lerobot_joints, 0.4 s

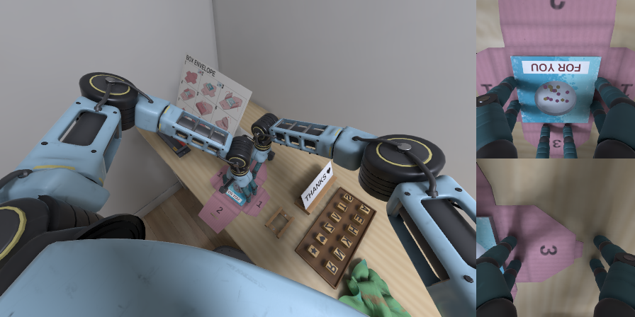R joints 85 -4 -113 60 -85 68 -94, 491 54 15, 2 0 -100, 93 -36 2, 100, tips 19 -58 131, 19 58 131, -19 58 131, -19 -58 131. L joints 91 34 -118 115 -102 64 152, 370 99 15, 0 0 -100, 37 93 0, 100, tips 19 58 132, 19 -58 132, -19 -58 132, -19 58 132. Torso joints 673. Base. Camera 120 22 583, 54 18 -82, 31 -95 0
{"right_j1.pos": 84.7, "right_j2.pos": -4.4, "right_j3.pos": -112.7, "right_j4.pos": 60.4, "right_j5.pos": -84.7, "right_j6.pos": 67.6, "right_j7.pos": -93.8, "right_grip.pos": 89, "right_thumb_x.pos": 18.5, "right_thumb_y.pos": -58.3, "right_thumb_z.pos": 130.8, "right_index_x.pos": 18.6, "right_index_y.pos": 57.7, "right_index_z.pos": 131.2, "right_middle_x.pos": -18.6, "right_middle_y.pos": 57.7, "right_middle_z.pos": 131.4, "right_ring_x.pos": -18.6, "right_ring_y.pos": -58.3, "right_ring_z.pos": 130.5, "left_j1.pos": 90.8, "left_j2.pos": 33.7, "left_j3.pos": -118.3, "left_j4.pos": 115.1, "left_j5.pos": -102.1, "left_j6.pos": 64.4, "left_j7.pos": 152.3, "left_grip.pos": 90, "left_thumb_x.pos": 18.6, "left_thumb_y.pos": 58.3, "left_thumb_z.pos": 131.9, "left_index_x.pos": 18.6, "left_index_y.pos": -58.3, "left_index_z.pos": 131.8, "left_middle_x.pos": -18.6, "left_middle_y.pos": -58.2, "left_middle_z.pos": 132.0, "left_ring_x.pos": -18.6, "left_ring_y.pos": 58.4, "left_ring_z.pos": 132.1, "t1.pos": 673.5, "forward.pos": 0.0, "left.pos": 0.0, "turn_left.pos": 0.0}

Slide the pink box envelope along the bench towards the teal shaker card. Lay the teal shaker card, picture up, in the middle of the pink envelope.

{"right_j1.pos": 84.5, "right_j2.pos": -5.3, "right_j3.pos": -114.8, "right_j4.pos": 61.5, "right_j5.pos": -87.4, "right_j6.pos": 66.0, "right_j7.pos": -90.6, "right_grip.pos": 89, "right_thumb_x.pos": 18.6, "right_thumb_y.pos": -57.6, "right_thumb_z.pos": 131.3, "right_index_x.pos": 18.6, "right_index_y.pos": 58.2, "right_index_z.pos": 131.1, "right_middle_x.pos": -18.6, "right_middle_y.pos": 57.3, "right_middle_z.pos": 131.4, "right_ring_x.pos": -18.6, "right_ring_y.pos": -57.3, "right_ring_z.pos": 132.5, "left_j1.pos": 90.9, "left_j2.pos": 33.9, "left_j3.pos": -118.2, "left_j4.pos": 115.0, "left_j5.pos": -101.8, "left_j6.pos": 64.4, "left_j7.pos": 151.9, "left_grip.pos": 96, "left_thumb_x.pos": 18.6, "left_thumb_y.pos": 61.1, "left_thumb_z.pos": 131.9, "left_index_x.pos": 18.6, "left_index_y.pos": -61.2, "left_index_z.pos": 131.8, "left_middle_x.pos": -18.6, "left_middle_y.pos": -61.1, "left_middle_z.pos": 132.0, "left_ring_x.pos": -18.6, "left_ring_y.pos": 61.4, "left_ring_z.pos": 132.1, "t1.pos": 672.3, "forward.pos": 0.0, "left.pos": 0.0, "turn_left.pos": 0.0}
